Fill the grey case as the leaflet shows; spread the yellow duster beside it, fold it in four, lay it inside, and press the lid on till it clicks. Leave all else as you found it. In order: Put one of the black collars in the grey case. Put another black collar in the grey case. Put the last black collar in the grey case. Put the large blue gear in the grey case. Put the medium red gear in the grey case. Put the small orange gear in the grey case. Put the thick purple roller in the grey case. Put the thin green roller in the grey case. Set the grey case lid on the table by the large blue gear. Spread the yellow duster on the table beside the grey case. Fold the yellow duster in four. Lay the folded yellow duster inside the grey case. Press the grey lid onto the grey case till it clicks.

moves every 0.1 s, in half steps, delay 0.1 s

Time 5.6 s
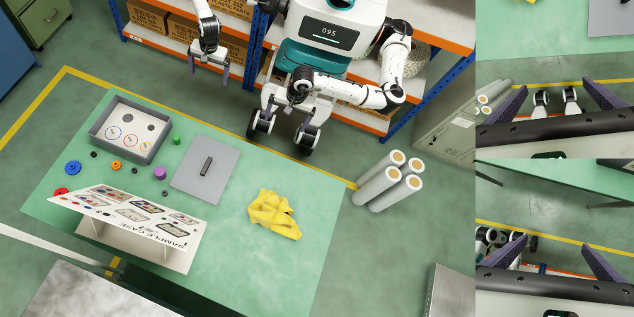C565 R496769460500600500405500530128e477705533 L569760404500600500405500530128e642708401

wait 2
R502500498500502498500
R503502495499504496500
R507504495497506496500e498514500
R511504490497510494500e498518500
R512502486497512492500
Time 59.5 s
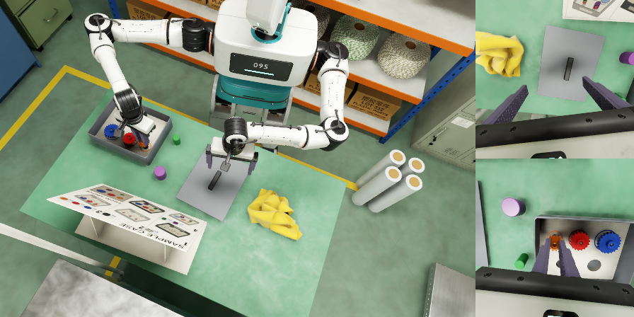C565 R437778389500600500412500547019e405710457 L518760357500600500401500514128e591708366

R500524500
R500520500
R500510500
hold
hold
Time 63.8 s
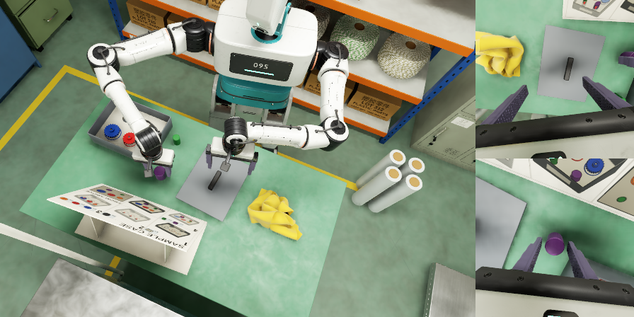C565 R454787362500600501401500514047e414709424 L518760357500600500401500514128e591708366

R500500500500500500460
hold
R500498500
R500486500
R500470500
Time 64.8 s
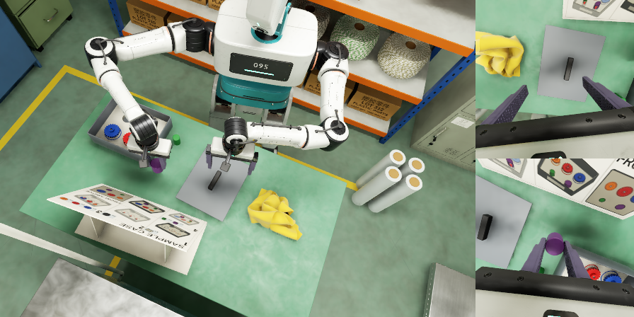C565 R453769363500600500401500516041e413704426 L518760357500600500401500514128e591708366

R454470575502526500500
R446490588502530500500
R442502593502530500500
R442508593502532500500
R440506593502532500500
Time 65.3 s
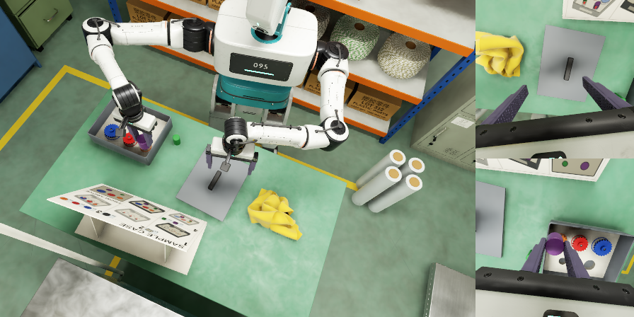C565 R439764385500600500408500540041e406706448 L518760357500600500401500514128e591708366

R441506595502530500500
R443506595502530500500
R442506593500532502500e524538606
R444508590502532502500e528540597
R454516575502526500500e530532580
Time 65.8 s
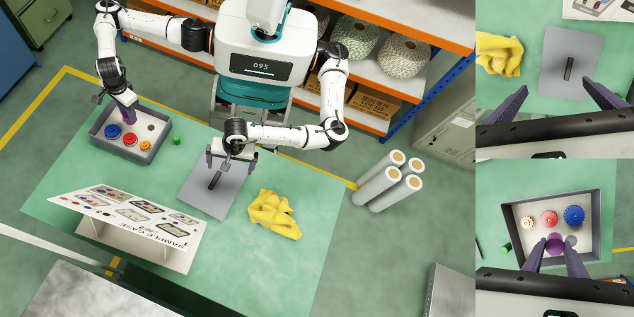C565 R422766410500600499424501565041e408715480 L518760357500600500401500514128e591709366

R463524557502518500500e528514560
R479528532502510502500e517496540
R492528512
R498516502
hold
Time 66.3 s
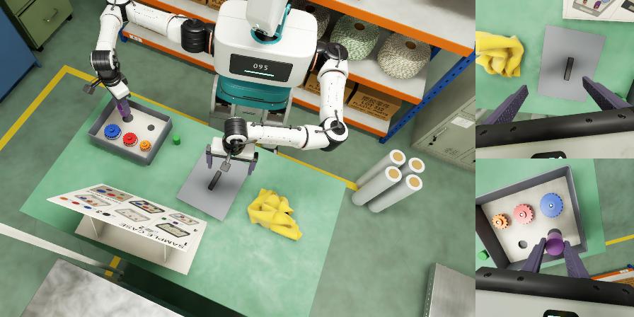C565 R415772420500600500433500574041e414718494 L518760357500600500401500514128e591709366

R500500500
hold
R500502500
R500510500
R500522500
R500530500
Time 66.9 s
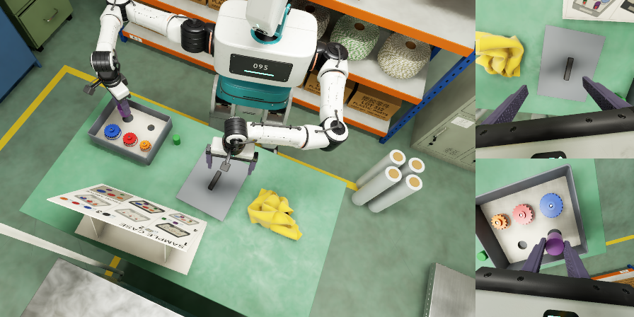C565 R415773421500600500433500574041e414718494 L518760357500600500401500514128e591709366

R500532500
R500530500
R500528500
R500524500
R500520500
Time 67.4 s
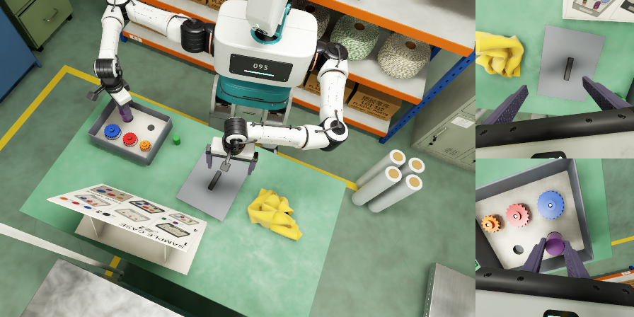C565 R415782420500600500433500574041e414717495 L518760357500600500401500514128e591709366

R500518500
R502516500
R500510500
hold
hold
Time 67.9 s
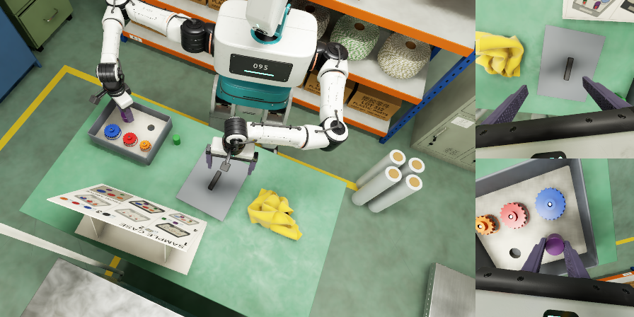C565 R415786421500600500433500574041e414717495 L518760357500600500401500514128e591709366

R500502500500500500513
hold
hold
hold
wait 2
R500492500e500506502
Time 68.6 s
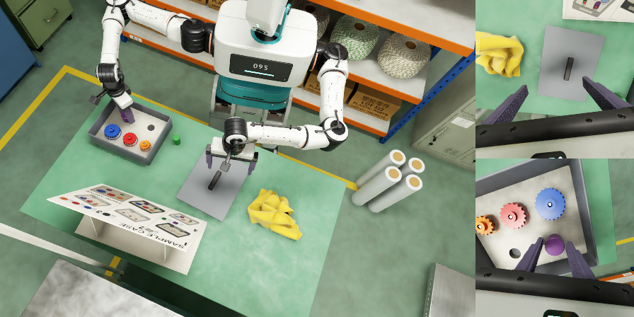C565 R415787421500600500433500574054e414717495 L518760357500600500401500514128e591709366

R500480500e500506502
R506460497500502500500e499508496
R515438491500504500500
R536438482500510500500
R566456469500520500500
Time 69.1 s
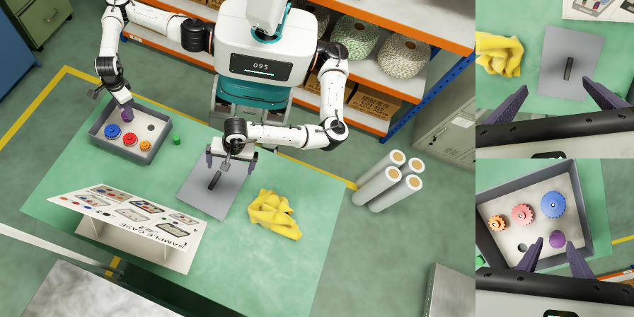C565 R418776419500600500435500576054e414718494 L518760357500600500401500514128e591708366

R587474459500526500500
R596484456502528500500
R600488453500530498500
R600490453500530498500
R600490453500530498500
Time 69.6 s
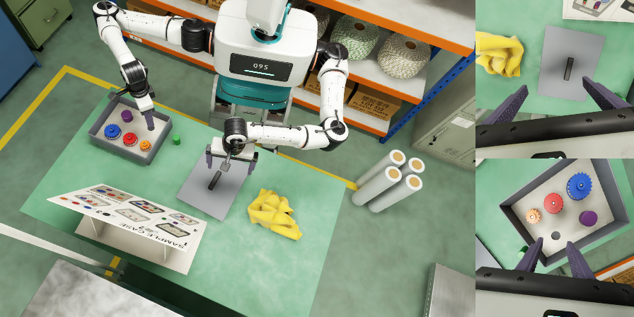C565 R443770408499600500456499590054e407713476 L518760357500600500401500514128e591709366

R600490453500530498500
R588502459500526498500
R566520469500520498500
R541532479499512496500
R517534491e506498485
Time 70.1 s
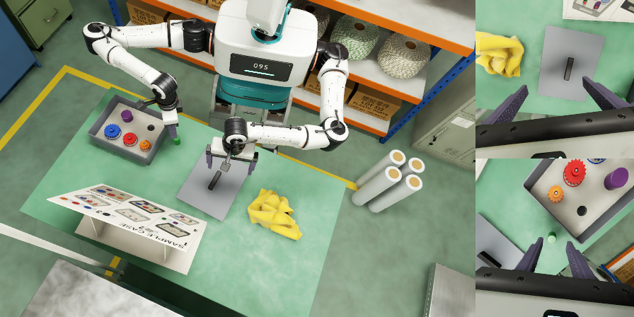C565 R465771398499600501478499597054e407708446 L518760357500600500401500514128e591709366

R504524497498502498500e500498502
R500508500
hold
hold
hold
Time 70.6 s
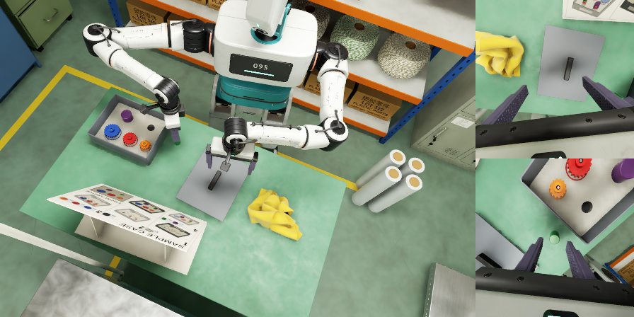C565 R466775398500600500479500598054e407708444 L518760357500600500401500514128e591709366

R500512500500500500494
R500526500
R500542500
R500550498
R500542500
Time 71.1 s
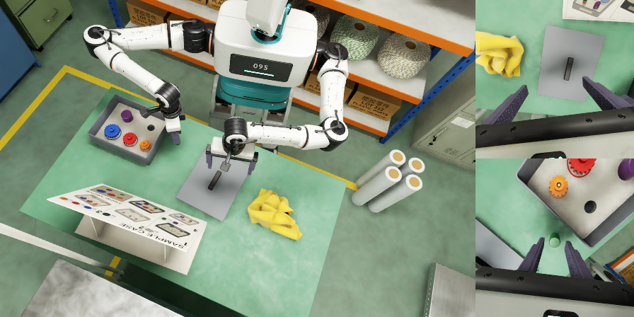C565 R466782397500600500479500598048e407710444 L518760357500600500401500514128e591709366

R500526502
R500514502
R500504500
hold
R500498500500500500460
R500500500500500500460
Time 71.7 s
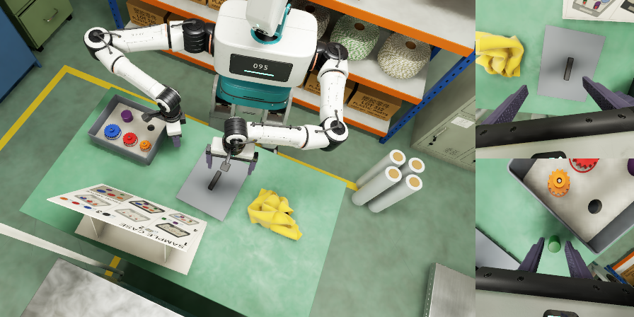C565 R466787398500600500479500598048e407712443 L518760357500600500401500514128e591709366

R500500500500500500460
hold
R500500500500500500469
hold
R500498500
R500486498
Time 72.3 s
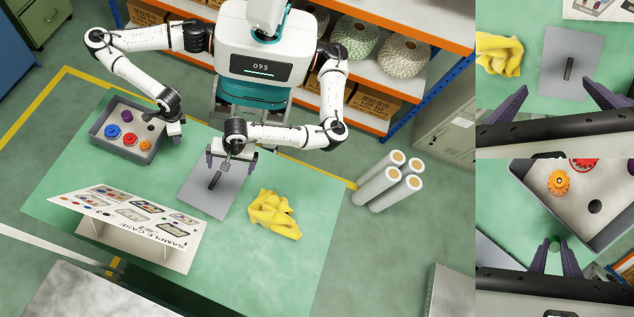C565 R466787398500600500479500598026e407712443 L518760357500600500401500514128e591709366

R500470498
R500448500
R498428502500498500500
R491418506500496500500
R476420512502492502500
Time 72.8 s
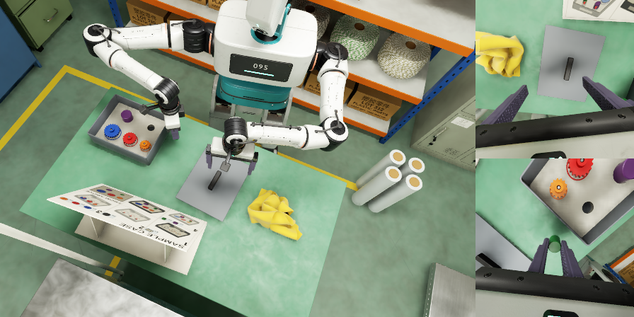C565 R466774398500600499478501598026e407709445 L518760357500600500401500514128e591709366

R449438525502482502500
R425462537502470500500
R410484545500466500500
R412502547500468502500
R431528536502474502500
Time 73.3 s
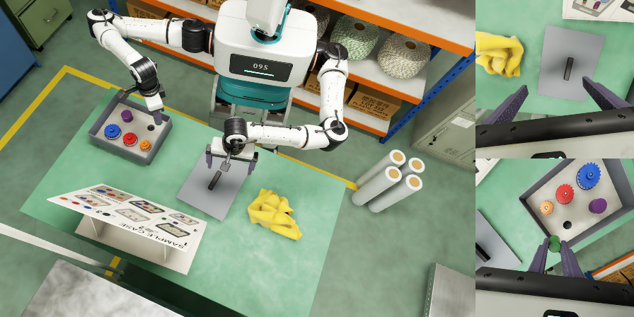C565 R448762406501600499456501590026e406710464 L518760357500600500401500514128e591709366

R455548522502482502500
R477548510500492502500e509512529
R494534503e505508515
R500516500e501504506
hold
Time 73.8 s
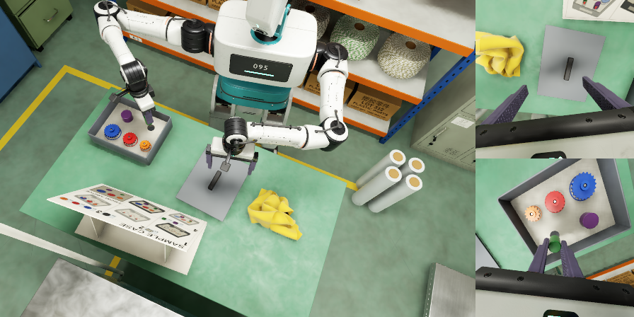C565 R440772410500600500447500585026e408714477 L518760357500600500401500514128e591709366

R500502500
hold
R500502500
R500510500
R500520500
R500530500
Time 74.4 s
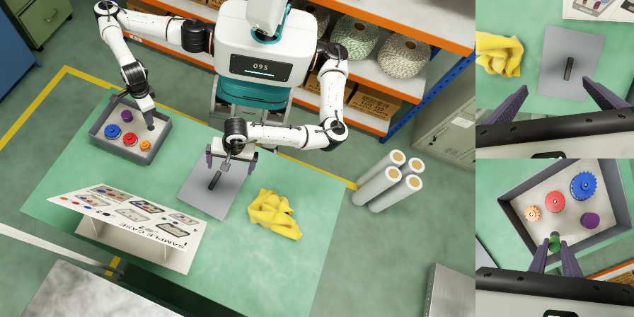C565 R440773410500600500447500585026e408714478 L518760357500600500401500514128e591709366

R498534500
R500532500
R500528500
R500522500
R500518500
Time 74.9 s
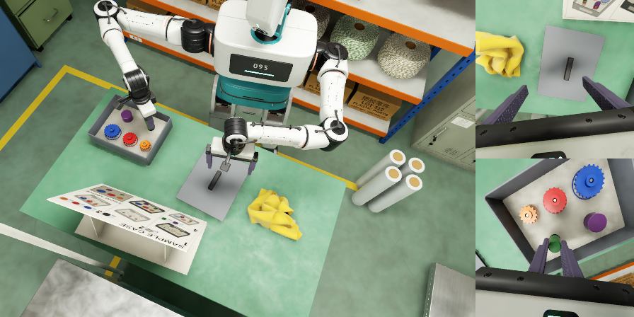C565 R440782410500600500447500585026e408714478 L518760357500600500401500514128e591709366

R500518500
R500518500
R500512500
hold
hold
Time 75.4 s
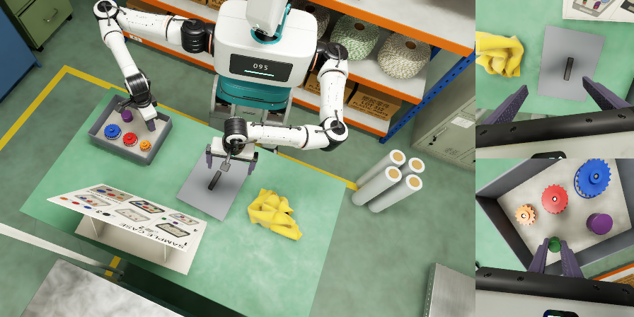C565 R440786410500600500447500585026e408714478 L518760357500600500401500514128e591709366

R500502500500500500513 L510500496500500500460
R500498500 L521500492500498500460e526486498
R500488498 L544502483500498500460e548478496
R500472498 L566504473500498500500
R504448497 L584506468500496500460
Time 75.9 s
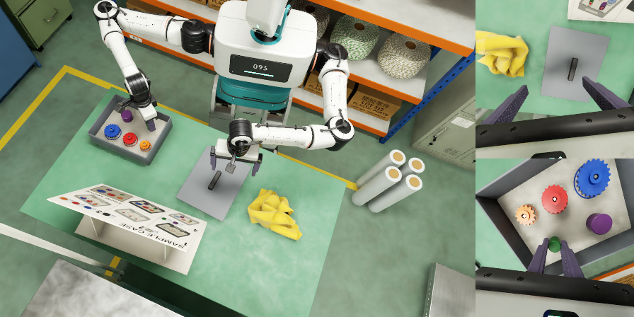C565 R439785410500600500447500585038e408715478 L523761355500600500401500513118e596707366

R509432492500498500506 L593510464502494500460
R527434477500492500500 L595508462502494500460
R546448460502488500500 L597508462500496498476
R566472444502484500500 L597508462500496498500e578504516
R576494435500482500500 L595508462500496500500e572502518
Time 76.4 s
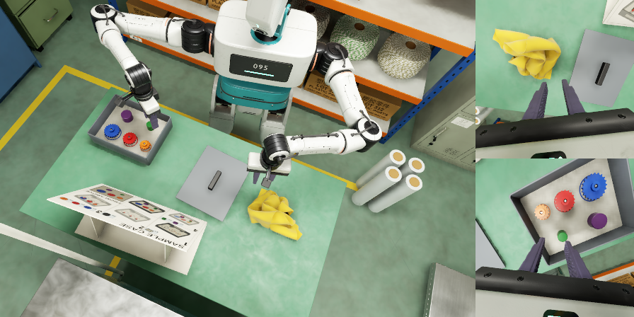C565 R445770405500600500443500582045e406713468 L548763345500600500400500509034e619710367

R582506432500480500500 L595508462500496500500e573504524
R582508432500480500500e518474377 L597508464500494498500e563502526
R582506432500480498500 L597508462500494498500
R582504430498480498500 L595508462500496500500
R582508430498482498500 L595508462500496500500
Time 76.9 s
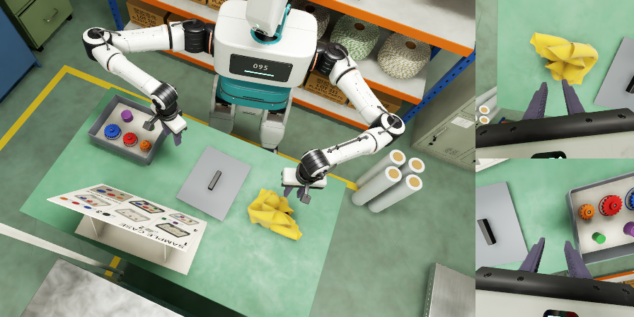C565 R468770387499600501428499570045e410705434 L575765335500600500400500504034e639711374

R582508430498482498500 L597508462500494498500
R582506430498480498500 L597508464500494498500
R582506430498480498500e567490416 L595508464
R580506430498480500500 L595508462500496500500
R576510433498480500500 L591510465500494498500e523498516
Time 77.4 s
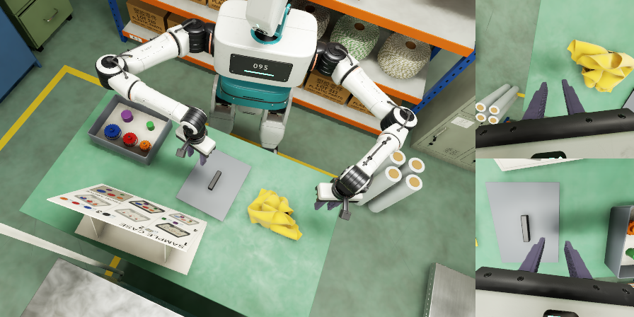C565 R491772368500600501417499556045e427704407 L602767325500600500400500500034e650712382

R562524447498484498500 L576516469e516498513
R542536463498490498500 L557520476500498498500e512502508
R519538481 L531524489500498500500
R505530493 L512524496
R500518498 L502516500
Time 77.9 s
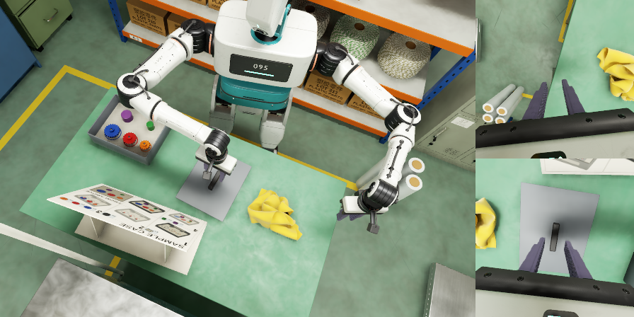C565 R506779356499600501411499545045e441706394 L620772319500600501400500497034e654713385

hold
hold
hold
R498508500500498500494
R498520500
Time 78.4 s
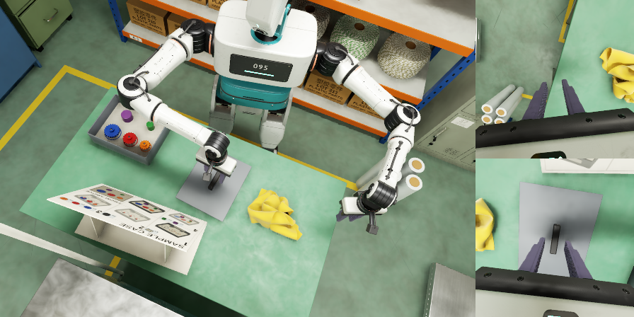C565 R506781356500600500411500545045e441708394 L621774319500600500400500497034e655714385

R500534500
R500542498
R500536500
R500524500
R500512500
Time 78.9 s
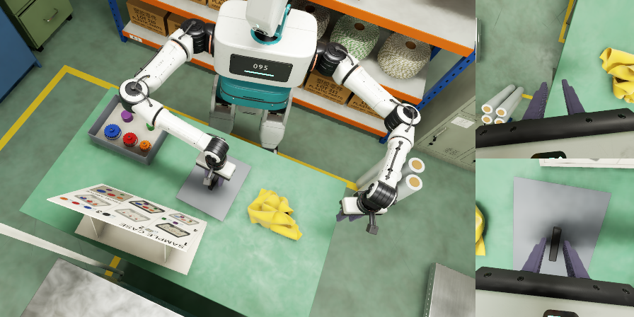C565 R505790356500600500410500544039e442712394 L621774319500600500400500497034e655714385

hold
hold
R500500500500500500460
hold
hold
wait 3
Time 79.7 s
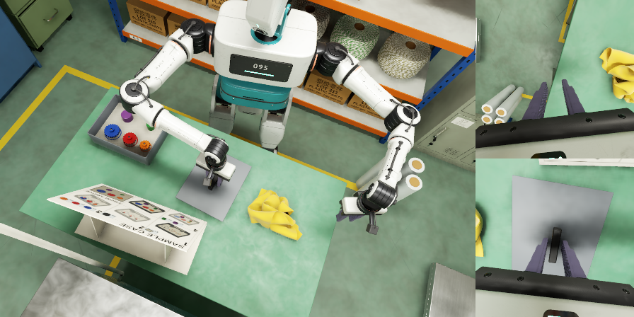C565 R505791356500600500410500544021e442713394 L621774319500600500400500497034e655714385

R500498500
R500486500
R500470500
R500446500
R498426500500502500500
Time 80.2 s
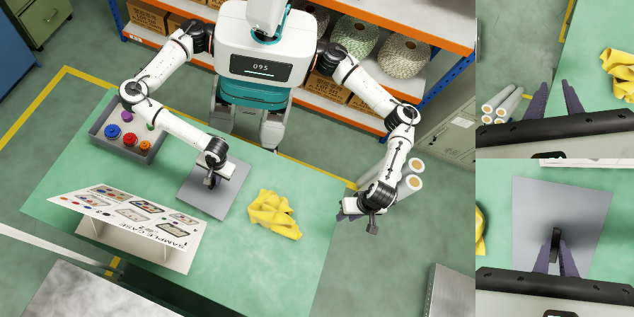C565 R505788356500600500410500544017e442711394 L620774319500600500400500497034e655714385

R488418504500506500500
R476422512500510500500
R451440524500518500500
R429460534500528500500e442478552
R415478540502534500500e434490564
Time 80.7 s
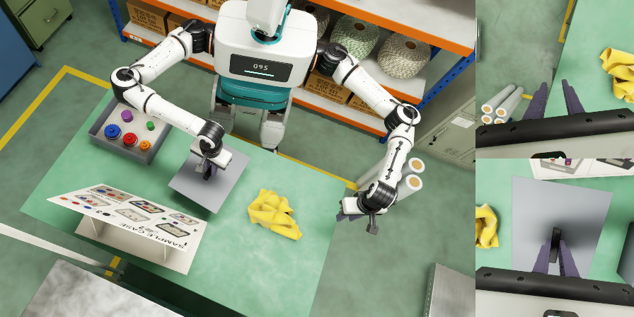C565 R499769359500600500415500552017e436703399 L621774319500600500400500497034e655714385

R412490543502536500500e436496569
R412496543502536500500
R412496543500536502500
R412494543500536502500
R412494543502534500500
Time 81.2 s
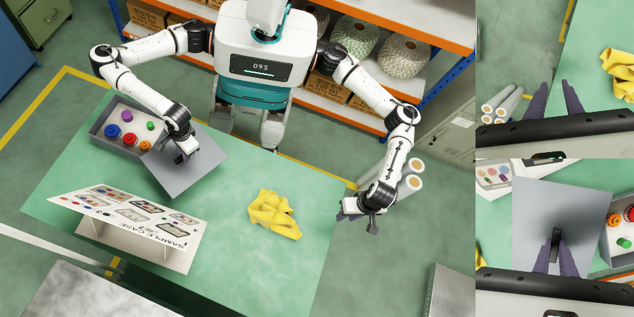C565 R475766370500600500437501577017e418702419 L620774319500600500400500497034e655714385

R410494543502534500500
R410496543502536502500
R412494541500536502500
R412494541500536502500
R412494543500536500500
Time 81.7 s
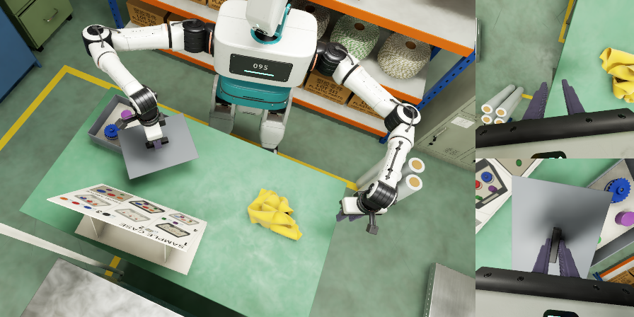C565 R450765381500600500466500594017e408706443 L620774319500600500400500497034e655714385

R412494543500536500500
R412496543502536502500
R410496541502536502500
R410494541500534502500
R409494539500534502500
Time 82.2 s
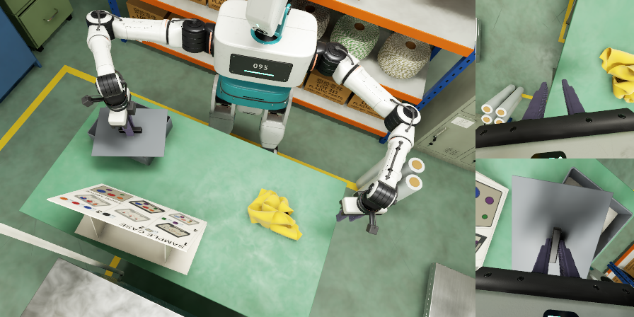C565 R425764393501600500501500600017e406711464 L621774319500600500400500497034e655714385

R405494528500534502500
R399494515500534502500
R399496492500528500500
R402496470500522502500
R410498446500514502500
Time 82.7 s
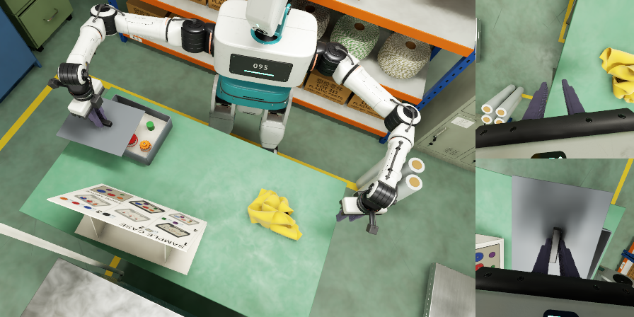C565 R398762398501600500532499595017e406712470 L620774319500600500400500497034e655714385

R420498430498506502500
R428498421499502504500e502474404 Le502500500
R433500416
R441506423
R453520437
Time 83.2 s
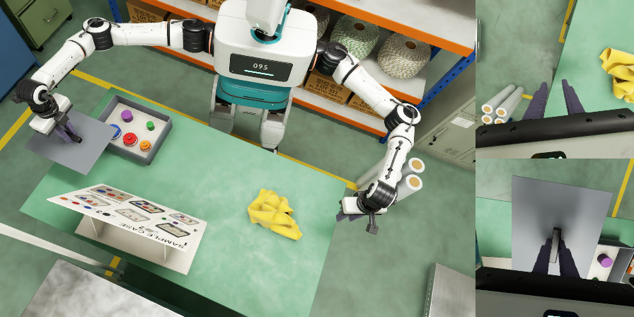C565 R377762380501600501539499592017e407707447 L620774319500600500400500497034e655714385

R468528455 L500500500
R481534471
R491536483
R496538488
R497540494
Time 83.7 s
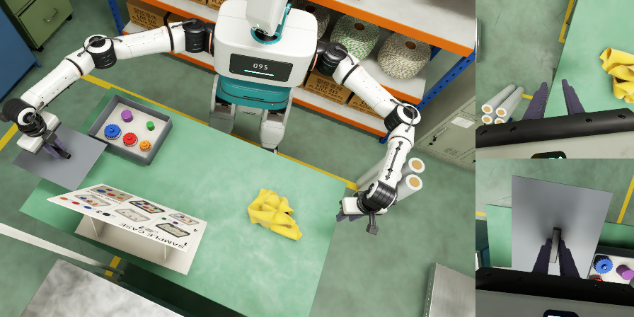C565 R369771369500600500539500592017e411708431 L621774318500600500400500497034e654714385

R500542498
R500542500
R500542500
R502540500
R502538500
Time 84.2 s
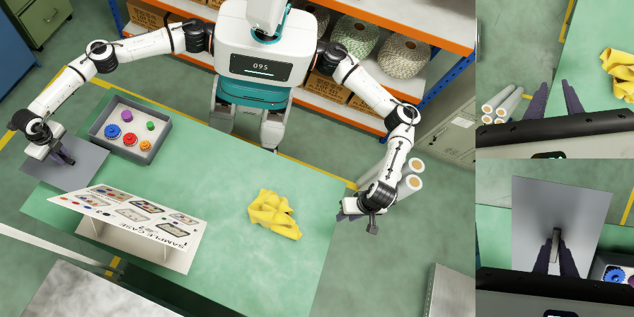C565 R368783369500600500538500592017e411712430 L620774319500600500400500497034e654714385

R500534500
R500526500
R500514500
hold
hold
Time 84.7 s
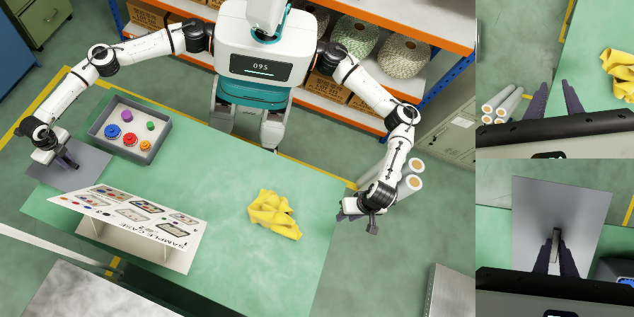C565 R368791369500600500538500592017e411716430 L620774319500600500400500497034e654714385

R500498500500500500522
hold
hold
hold
R500500500
hold
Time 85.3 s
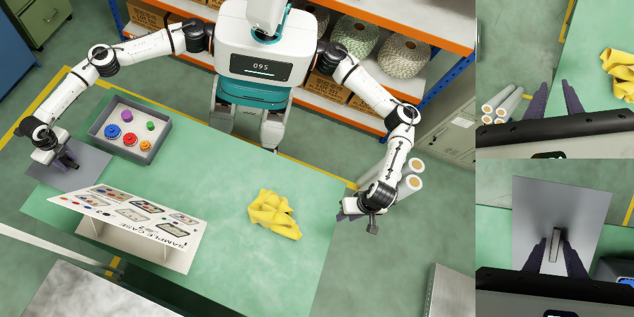C565 R368791369500600500538500592039e412716430 L621774319500600500400500497034e654714385

R500498500
R500488500
R500474500
R506454499500498500500
R516436499500494500494
R541438501500488500500
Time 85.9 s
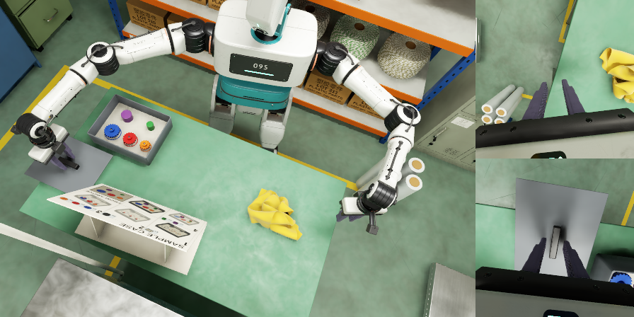C565 R369785368500600500538500593039e411713431 L621774319500600500400500497034e654714385

R567450503500480500500
R586466504502472500500
R598480504502468498500
R604486503501468496500e495494531
R604486503502466498500e497490521
